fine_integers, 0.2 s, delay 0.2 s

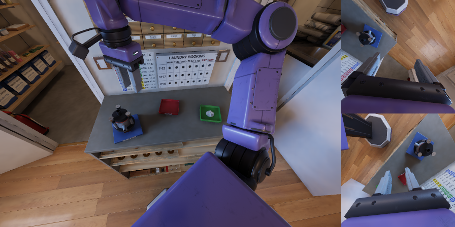R 421 -149 407, 0 0 -100, 94 35 -1, 38. L 539 171 484, 0 0 -100, 0 100 0, 94. Base. Head -40 50. Camera 109 -49 631, 49 -41 -77, -64 -77 0
42076,-14927,40730,-17878,-25799,72,3834,53946,17116,48381,-1,31412,2,9400,0,0,0,-6967,8802

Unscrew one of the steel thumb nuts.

46072,-14120,36369,-28557,-13143,0,3834,53973,17127,48378,1,31415,3,9400,1,0,1,-6954,8799
